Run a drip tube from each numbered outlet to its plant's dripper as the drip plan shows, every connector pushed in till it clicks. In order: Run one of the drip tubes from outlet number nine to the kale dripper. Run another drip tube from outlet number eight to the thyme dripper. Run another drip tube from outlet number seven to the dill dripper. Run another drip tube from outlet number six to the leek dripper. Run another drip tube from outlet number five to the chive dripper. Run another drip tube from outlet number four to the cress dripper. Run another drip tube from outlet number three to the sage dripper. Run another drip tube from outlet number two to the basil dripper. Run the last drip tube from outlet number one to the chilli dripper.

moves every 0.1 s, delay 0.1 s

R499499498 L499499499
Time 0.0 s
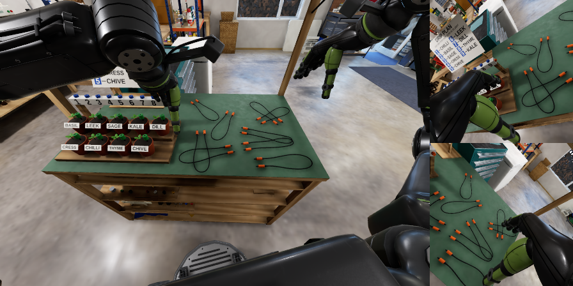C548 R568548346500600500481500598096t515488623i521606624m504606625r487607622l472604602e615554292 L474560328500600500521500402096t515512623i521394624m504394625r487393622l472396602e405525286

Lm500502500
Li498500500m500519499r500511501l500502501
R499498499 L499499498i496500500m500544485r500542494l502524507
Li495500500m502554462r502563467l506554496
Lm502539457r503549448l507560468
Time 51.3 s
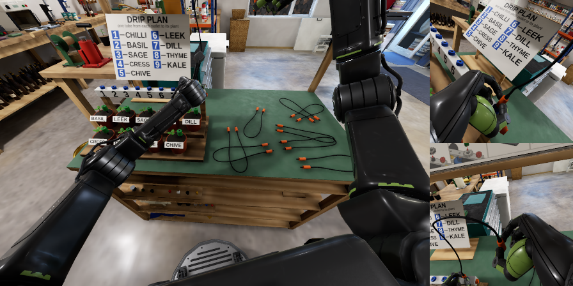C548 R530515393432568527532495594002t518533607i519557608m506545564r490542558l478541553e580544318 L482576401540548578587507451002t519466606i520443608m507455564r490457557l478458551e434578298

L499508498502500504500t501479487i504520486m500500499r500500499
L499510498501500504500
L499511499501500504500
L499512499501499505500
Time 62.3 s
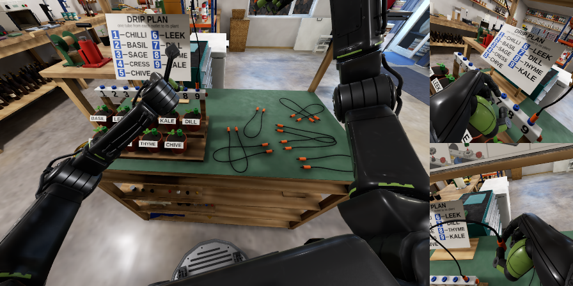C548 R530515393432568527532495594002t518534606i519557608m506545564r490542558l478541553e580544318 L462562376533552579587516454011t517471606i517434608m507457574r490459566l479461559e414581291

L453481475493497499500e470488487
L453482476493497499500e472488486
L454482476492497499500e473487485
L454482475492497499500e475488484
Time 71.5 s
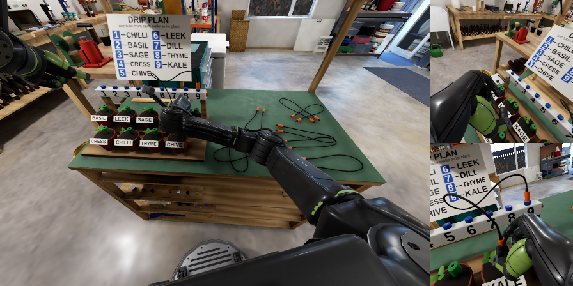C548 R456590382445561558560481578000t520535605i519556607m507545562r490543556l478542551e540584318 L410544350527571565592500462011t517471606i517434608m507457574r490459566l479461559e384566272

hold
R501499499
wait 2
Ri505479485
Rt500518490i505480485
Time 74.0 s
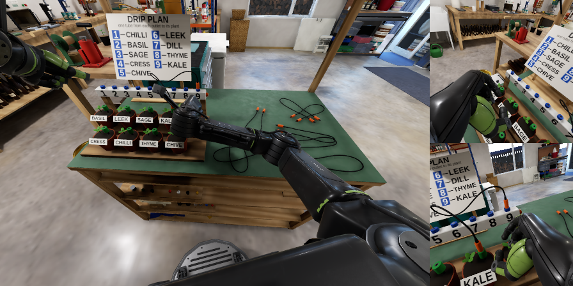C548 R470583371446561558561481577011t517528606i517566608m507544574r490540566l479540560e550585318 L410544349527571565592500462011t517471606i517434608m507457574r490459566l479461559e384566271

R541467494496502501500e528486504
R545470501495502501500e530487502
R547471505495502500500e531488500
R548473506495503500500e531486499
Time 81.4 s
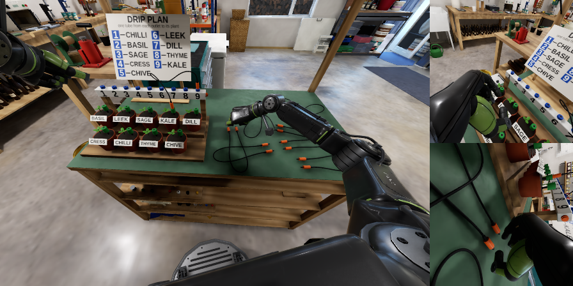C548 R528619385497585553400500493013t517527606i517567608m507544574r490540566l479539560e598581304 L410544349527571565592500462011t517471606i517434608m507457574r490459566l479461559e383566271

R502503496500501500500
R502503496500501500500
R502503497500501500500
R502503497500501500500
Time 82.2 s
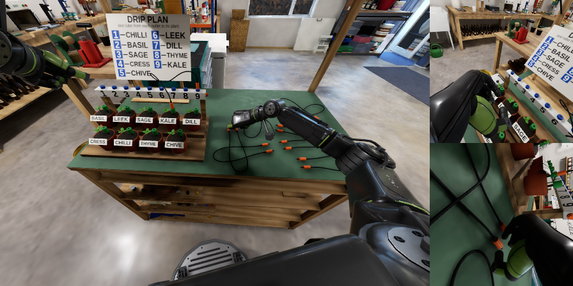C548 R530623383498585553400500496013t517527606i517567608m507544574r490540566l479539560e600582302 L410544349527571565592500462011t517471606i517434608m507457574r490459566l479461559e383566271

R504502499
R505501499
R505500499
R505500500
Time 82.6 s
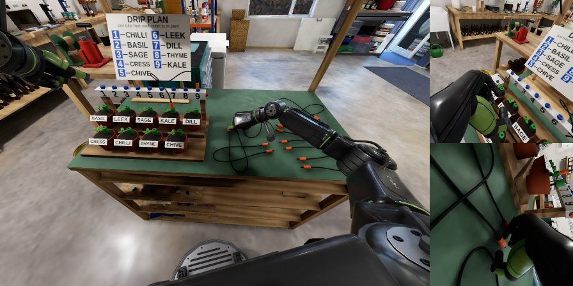C548 R531624383498585553400500496013t517527606i517567608m507544574r490540566l479539560e600582301 L410544349527571565592500462011t517471606i517434608m507457574r490459566l479461559e383566271

R503501500
R501501499
R500502499
R500503499
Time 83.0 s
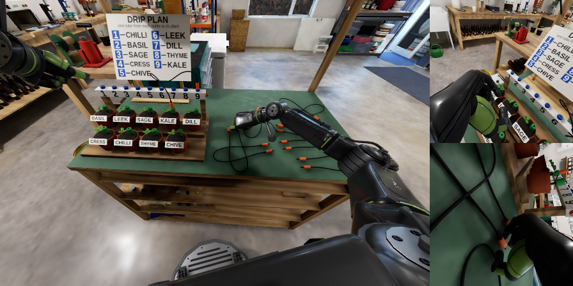C548 R533625383498585553400500496013t517528606i517567608m507544574r490540566l479539560e601582301 L410544349527571565592500462011t517471606i517434608m507457574r490459566l479461559e383566272

R500499499
Rt501499501
hold
Rt501498501
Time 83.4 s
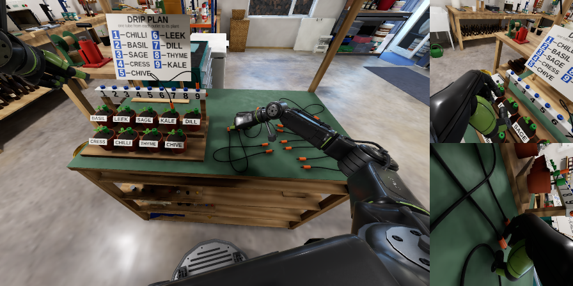C548 R533625383498585553400501496013t517527606i517567608m507544574r490540566l479539560e601582301 L410544349527571565592500462011t517471606i517434608m507457574r490459566l479461559e383566271

hold
hold
R500501499t501501501i500498500
R501502499t500504500i500495500
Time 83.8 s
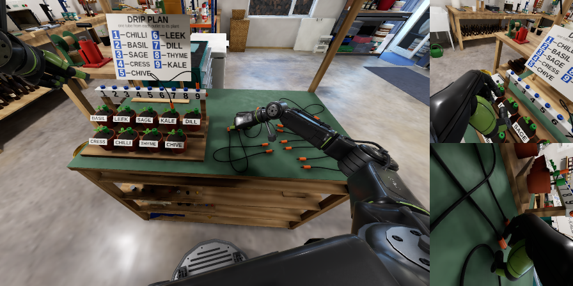C548 R533625383498585553400501496013t517527606i517567608m507544574r490540566l479539560e601582301 L410544349527571565592500462011t517471606i517434608m507457574r490459566l479461559e383566272

hold
R500502499t501504500i501495500
Ri501495500
Rt501502500i501495500
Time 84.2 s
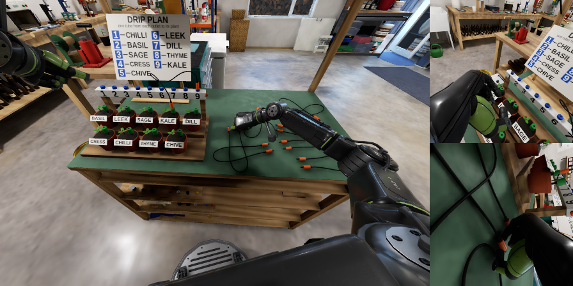C548 R533625383498585553400500496007t517530606i518561608m507544574r490540566l479539560e601582301 L410544349527571565592500462011t517471606i517434608m507457574r490459566l479461559e383566272

Rt500503500i500495500
Rt500504500i500495500
Rt501500500i500499500
Rt501504498i501496498m500500499r500500499l500500499
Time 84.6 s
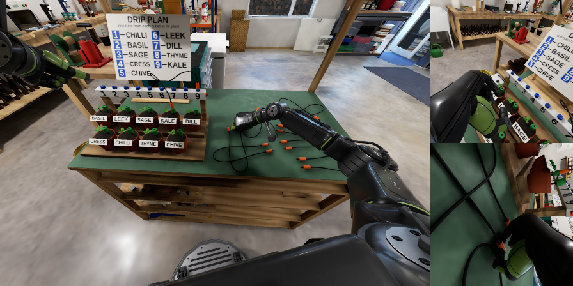C548 R533625383498585553400500496003t517532607i518557608m507544574r490540566l479539560e601583301 L410544349527571565592500462011t517471606i517434608m507457574r490459566l479461559e383566272

Rt501507497i501494497m500500497r500500497l501500497
Rt501509496i501492496
Rt502510495i502491495m500500497r500500497l501501497
Rt502515492i503486492m500500497r500500497l501500497e496509499
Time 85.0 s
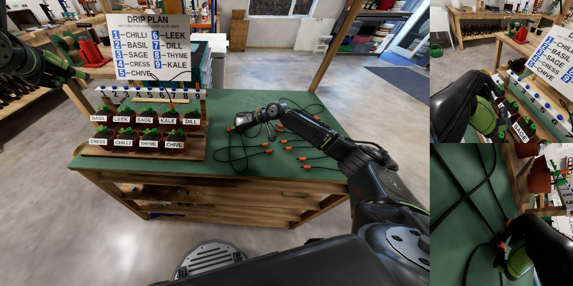C548 R533625383498585553400500496002t517533607i518557608m507544571r490540564l479539557e601582301 L410544349527571565592500462011t517471606i517434608m507457574r490459566l479461559e383566272

Rt502516491i503485491m500500497r500500497l500500498e493517497
Rm500500497r500500497l500500498e491520496
Rm500500497r500500497l500500498e489520496
Ri503485491m500500497l500501498e488520496
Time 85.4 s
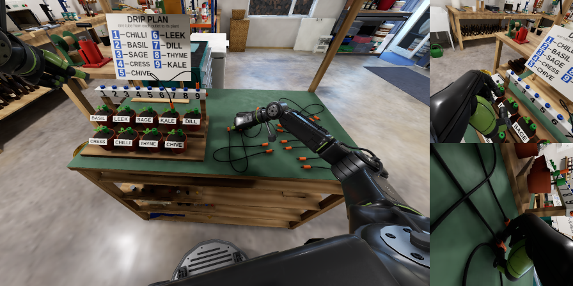C548 R533625383498585553400500496002t517533607i519557608m507544567r490540560l479539554e598588300 L410544349527571565592500462011t517471606i517434608m507457574r490459566l479461559e383566272

Re486521496
Rm500501497r500501498l500501499e484521496
R500499499e485517497 Lt499506500i499495500
R500493499e492508500
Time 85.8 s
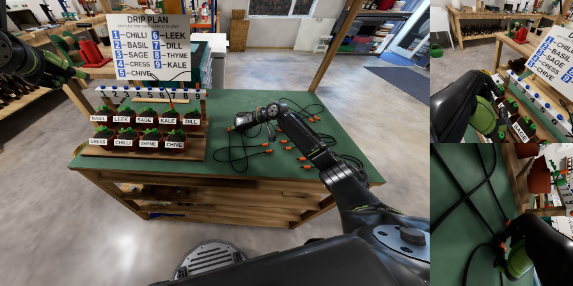C548 R533625383498585553400500496002t516533607i518557608m507545563r490541557l478541552e591598298 L410544349527571565592500462013t517473606i517433608m507457574r490459566l479461559e383566272

R500483499500501501500r500501499l500501499e499499502
R501473497500501508500t502512494i502488494e504497499
R502469493500500514500t502508496i502492496r499501499l500501499
R502471492500500517500t502509495i501492495r499501499
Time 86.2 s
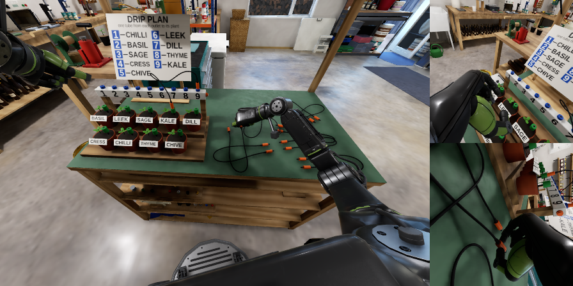C548 R533617382492585553400492496002t517533607i520556608m507545563r490542556l478542551e592598298 L410544349527571565592500462019t516477606i517429608m507457574r490459566l479461559e384566271

R502473492499500518500t501508496i499493496r500502499
R501474492499500519500t502510495i501491495
R501473492499500519500t502511494i502489494r500501500
R501472492499500519500t502513493i502488493
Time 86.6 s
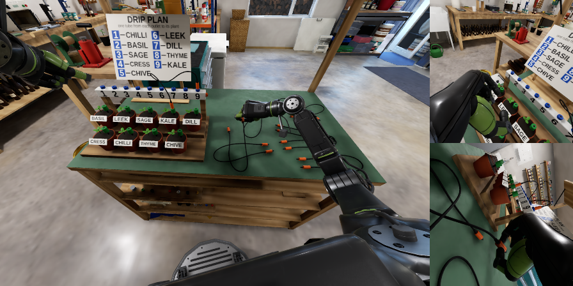C548 R532605379469579552406465497002t517534607i520556608m507545563r490543555l478542551e595600294 L410544349527571565592500462019t516477606i517429608m507457574r490459566l479461559e383566271

R501471492499500519500t502514492i501487491
R502471491499500519500t502512493i501488492
R502470491499500519500t502508496i502492495 L503499499
R501469492499500519500t501509495i502490495 L515502500500503500500
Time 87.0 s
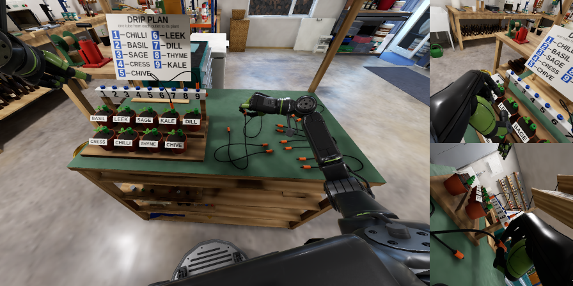C548 R532591375445566551422437497002t517533607i518556608m507545563r490543556l478542551e595604289 L410544349527571565592500462019t516477606i517429608m507457574r490459566l479461559e384566272

R500468492500500519500i502491495 L527504501500506500500
R500465492500501519500t500508495i501492495 L531505502500507500500e508501509
R499460493500502519500t501508496 L532505501500506500500e504495506
R498453495501504517500 L532505501500506500500e505496507
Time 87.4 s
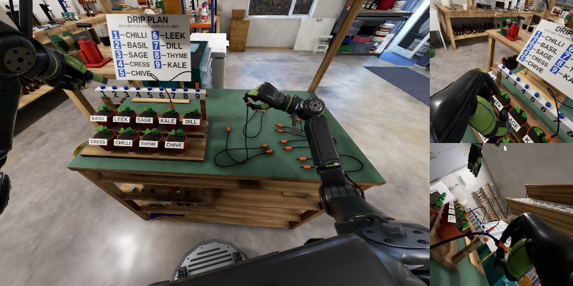C548 R531577373431550552441420499002t516533607i518556609m507545563r490543556l478542551e592608287 L421546350532571562589500454019t516477606i517429608m507457574r490459566l479461559e386567275

R497449497501506515500 L531505501501507500500e508501509
R496447499502508511500t501508496 L531505501500507500500
R494446501503509508500t501509495i502491494 L531505501500506500500
R494445502503509507500 L531505501500506499500
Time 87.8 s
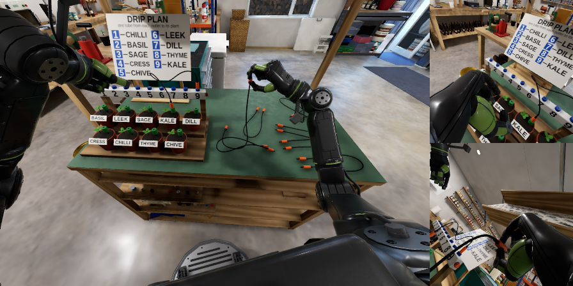C548 R530554373428535560458409501002t516533607i518556609m507545563r490543556l478542551e590607290 L436549351538571559584500446019t516477606i517429608m507457574r490459566l479461559e390566279

R494446503502510506500t501510495i502490494 L531506502500507499500
R494445503502511506500t501512494i502488493 L531505502500507500500
R494445502503510506500t502513493i503487492 L531505501500507500500
R494445502503510506500t502514492i501486491 L531505501501506500500
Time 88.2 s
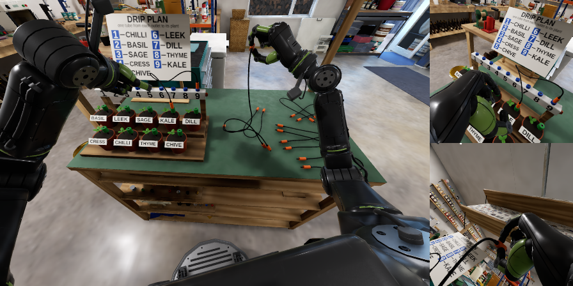C548 R527530375435526571466406504001t515534606i523555608m507545563r490543556l478542551e592598298 L450551352544571555578500438019t516477606i517429608m507457574r490459566l479461559e396568284

R493445502502510506500t504515492i499486490 L531506501501506500500e515501510
R493445502502510506500i503485489e476477527 L531505501500507500500e514500509
R493446503503511506500 L530504501500507499500e514501509
R493445503503511506500 L531505501500506499500
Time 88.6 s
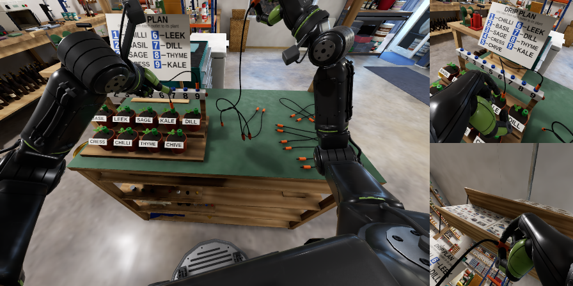C548 R525503377446517582477403504001t514535606i518556609m507545563r490543556l478542551e583584311 L466555353550571550571500429019t516477606i517429608m507457574r490459566l479461559e404569289

R492445503502511506500 L531505502500506500500
R493446503502511505500 L531505501500507500500
R493446503502510505500 L531505501501507500500
R492445503503510506500 L531505501501506500500
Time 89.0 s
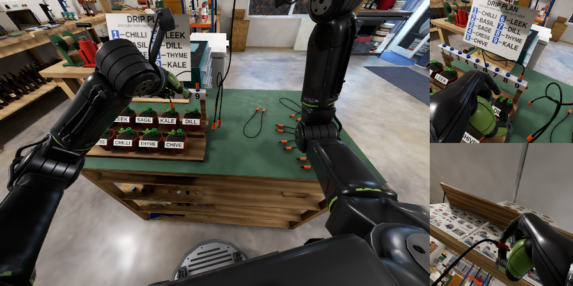C548 R523482379457511589484401504001t514535606i518556609m507545563r490543556l478542551e571573319 L478557354554571545565500424019t516477606i517429608m507457574r490459566l479461559e410569292

R492445503503511506500 L528504501500506500500
R492446503502511506500 L516502500
R491446503502510506500e474456501
R490446502503510505500e486451497 L499499498e498499499
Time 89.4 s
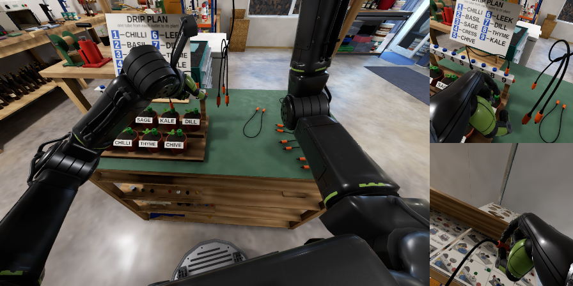C548 R521458382470504595494400502001t514535606i518556609m507545563r490543556l478542551e556555324 L488559354556571542559500420019t516477606i517429608m507457574r490459566l479461559e417570295

R493450502503510505500e494453494
R497470501e498472495
R499492501500502501500
hold
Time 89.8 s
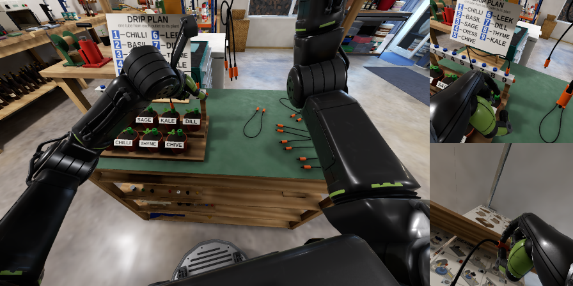C548 R519441383480500598500400500001t514535606i518556609m507545563r490543556l478542551e553536322 L488559354557571542559500420019t516477606i517429608m507457574r490459566l479461559e417570295

Rt505514493i504484488
hold
hold
R499499497
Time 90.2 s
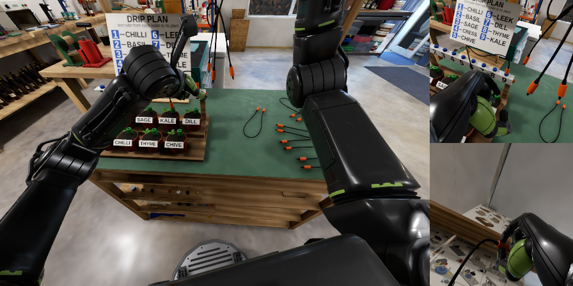C548 R519442383481500598500400500001t514535606i518556609m507545563r490543556l478542551e552536322 L488559354557571542559500420019t516477606i517429608m507457574r490459566l479461559e417570295

L499499499
L499499499
hold
hold
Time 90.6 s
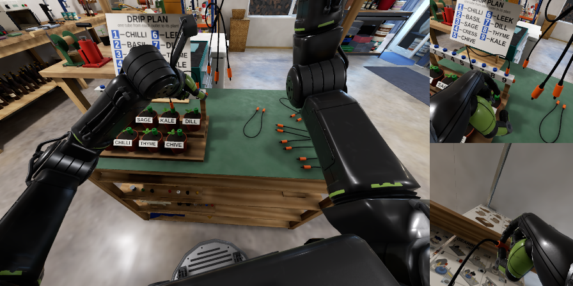C548 R519442383481500598500400500001t514535606i518556609m507545563r490543556l478542551e552536322 L488559354557571542559500420019t516477606i517429608m507457574r490459566l479461559e417570295

R499499498
hold
hold
hold
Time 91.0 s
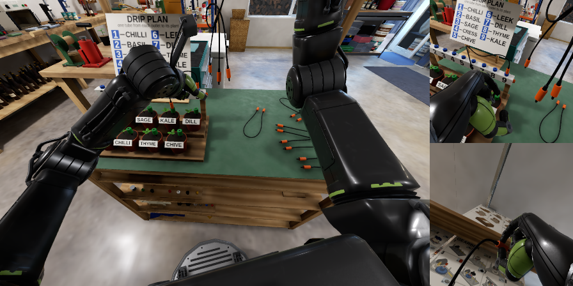C548 R519442383481500598500400500001t514535606i518556609m507545563r490543556l478542551e552536322 L488559354557571542559500420019t516477606i517429608m507457574r490459566l479461559e417570295

hold
hold
hold
hold
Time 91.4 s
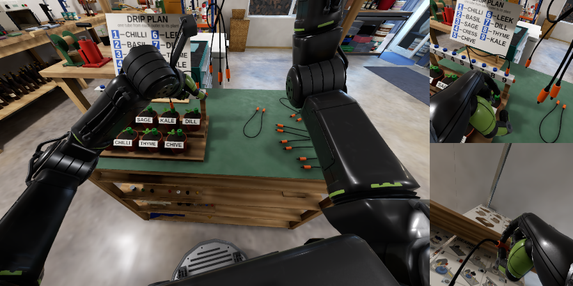C548 R519442383481500598500400500001t514535606i518556609m507545563r490543556l478542551e552536322 L488559354557571542559500420019t516477606i517429608m507457574r490459566l479461559e417570295

hold
hold
hold
hold
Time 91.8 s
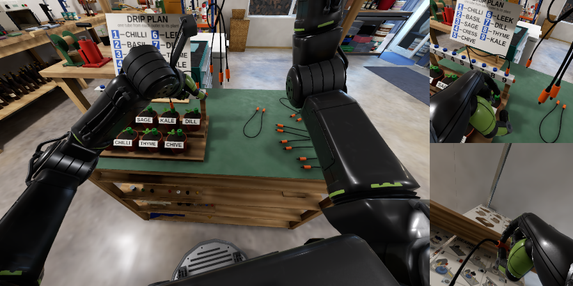C548 R519442383481500598500400500001t514535606i518556609m507545563r490543556l478542551e552536322 L488559354557571542559500420019t516477606i517429608m507457574r490459566l479461559e417570295

hold
Rt505514494i504484487
hold
hold
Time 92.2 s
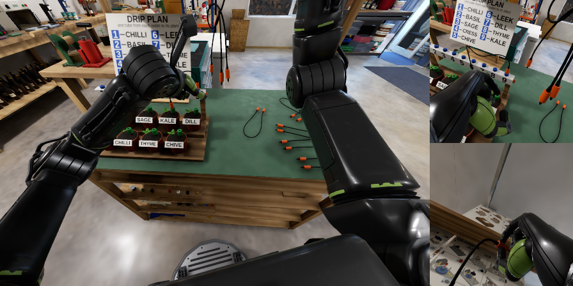C548 R519442383481500598500400500001t515534606i518556609m507545563r490543556l478542551e552536322 L488559354557571542559500420019t516477606i517429608m507457574r490459566l479461559e417570295

hold
hold
hold
hold
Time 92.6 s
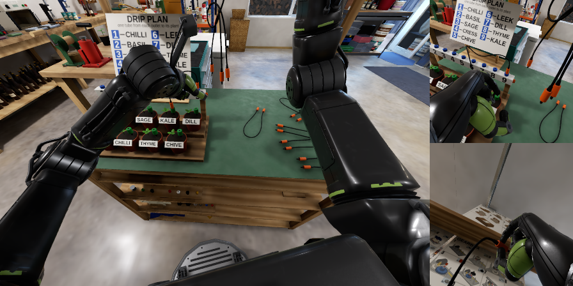C548 R519442383481500598500400500001t516534606i519556609m507545563r490543556l478542551e552536322 L488559354557571542559500420019t516477606i517429608m507457574r490459566l479461559e417570295

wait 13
Rt503514494i504484487
hold
L501499512501498499500e498490501
L504499530501495499500e505483505
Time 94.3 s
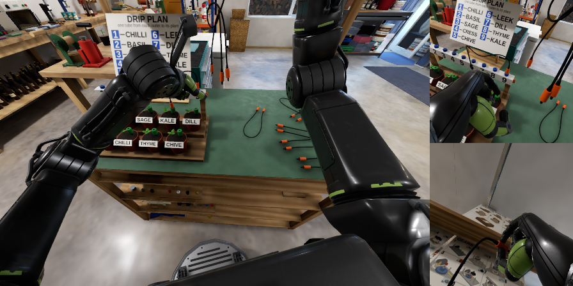C548 R519442383481500598500400500001t515534606i519556609m507545563r490543556l478542551e552536322 L488559354557571542559500420019t516477606i517429608m507457574r490459566l479461559e417570295

L505499540501494499500e513488507
L506500542502493498500e520493508
L506499543502493498500
L507498542502493499500
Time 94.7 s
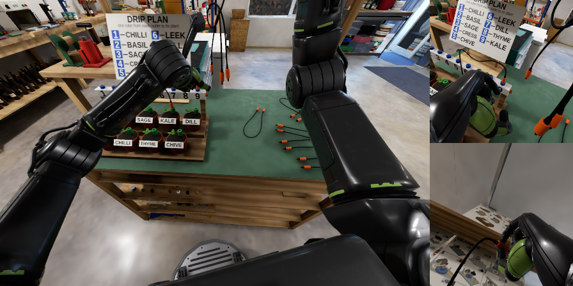C548 R519442383481500598500400500001t515534606i519556609m507545563r490543556l478542551e552537322 L490559370554569548566500425019t516477606i517429608m507457574r490459566l479461559e422565298

L506498542503493499500
L506499541503493498500e529486507
L504499528502495498500e520485505
L501498511
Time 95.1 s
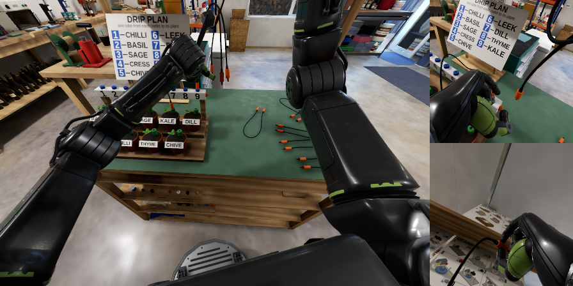C548 R519442383481500598500400500001t515534606i519556609m507545563r490543556l478542551e552537322 L493560390550567554573500432019t516477606i517429608m507457574r490459566l479461559e434560301

Rt502514494i504483486 L499498500501499500500
hold
L499499498
hold
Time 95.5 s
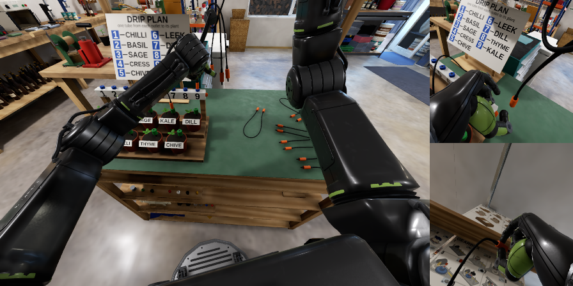C548 R519442383481500598500400500001t515534606i519556609m507545563r490543556l478542551e552537322 L493559393549566556575501434019t516477606i517429608m507457574r490459566l479461559e436558301

hold
L504496500503500500500
L510493501507500499500e502493501
L512494504507500499500e504490501
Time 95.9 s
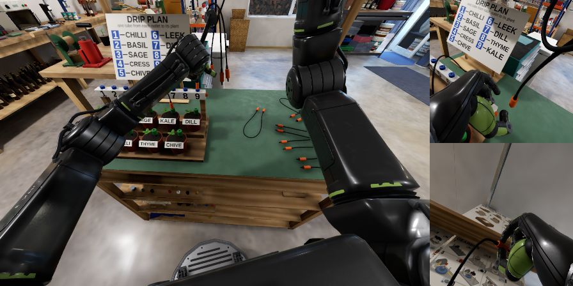C548 R519442383481500598500400500001t515534606i519556609m507545563r490543556l478542551e552537322 L494559393549565557575502434019t516477606i517429608m507457574r490459566l479461559e436558301

L509495506e507489501
L506497505
hold
hold
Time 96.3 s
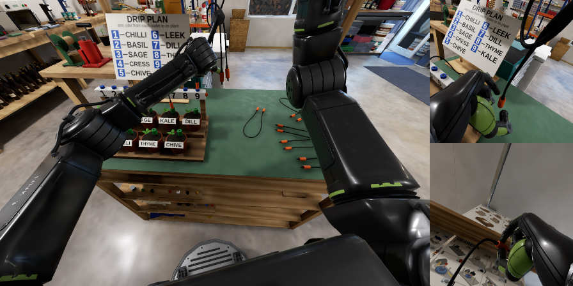C548 R519442383481500598500400500001t515534606i519556609m507545563r490543556l478542551e552537322 L498557396550561561575505434019t516477606i517429608m507457574r490459566l479461559e438554302

hold
hold
Lt500498500i500503500
Lt501495500i501505500
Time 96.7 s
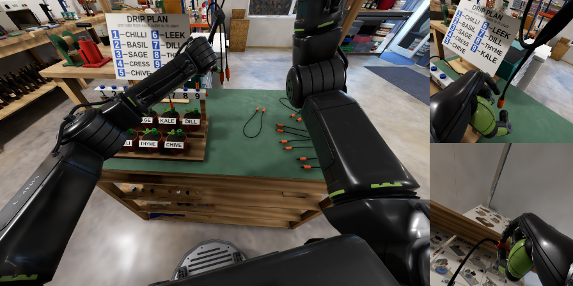C548 R519442383481500598500400500001t515534606i519556609m507545563r490543556l478542551e552536322 L498557396550561561575505434019t516477606i517429608m507457574r490459566l479461559e438554302

L500498499i501505500e501495500
Li501505500
Lt500498500i500505500
Lt500498500i500505500
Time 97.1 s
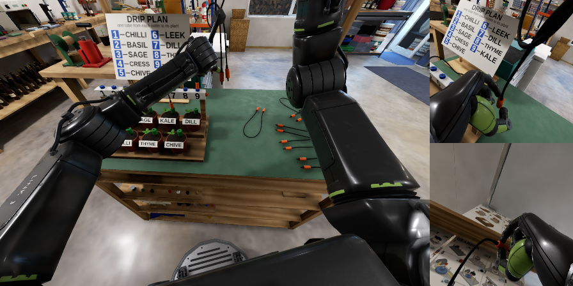C548 R519442383481500598500400500001t515534606i519556609m507545563r490543556l478542551e552537322 L498557396550561561575505434011t517472607i518436608m507457574r490459566l479461559e438553302

Lt500497500i500505500
Lt500497500i500505500
Rt504513495i504483485 Lt500496500i500505500
Lt501496500i501505500
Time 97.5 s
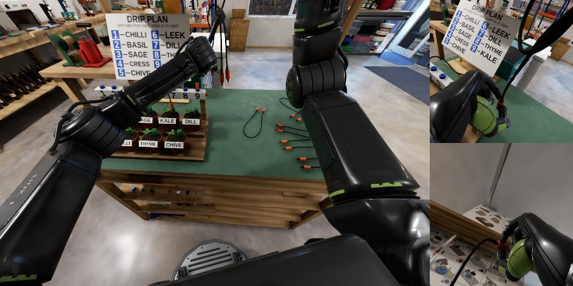C548 R519442383481500598500400500001t514534606i519556609m507545563r490543556l478542551e552537322 L498557396550561561575505434004t517469607i518442608m507457574r490459566l479461559e438552302

Lt500501499i500501499
Lt501498498i501503497m500500499r500500499
Lt500494497i501506496m500500497r500500497l501500497
Lt501492497i501507497
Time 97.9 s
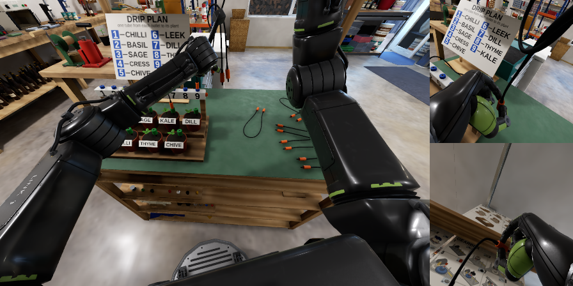C548 R519442383481500598500400500001t515534607i519555608m507545563r490543556l478542551e552537322 L498557396550561561575505434003t518468606i519444607m507457573r490459565l479461559e438552302

Lt500494497i501507496m500500497r500500497
Lt501493497i502509496m500500497r500500497l501499497
Lm500500497
Lt500493496m500500497r500500497l500500498
